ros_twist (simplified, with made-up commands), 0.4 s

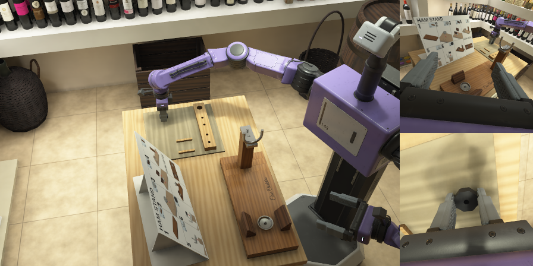R 524 -619 28, 0 0 -100, -46 -89 0, 38. L 488 250 342, 39 -90 -19, -92 -40 1, 94. Camera 1109 550 1311, -38 -56 -73, -82 57 -1

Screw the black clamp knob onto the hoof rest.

right_twist: {linear: {x: 0.000, y: -0.001, z: 0.059}, angular: {x: 0.00, y: 0.00, z: 0.00}}
right_gripper: {position: 0.001}
left_twist: {linear: {x: 0.000, y: 0.000, z: 0.000}, angular: {x: 0.00, y: 0.00, z: 0.00}}
left_gripper: {position: 0.094}
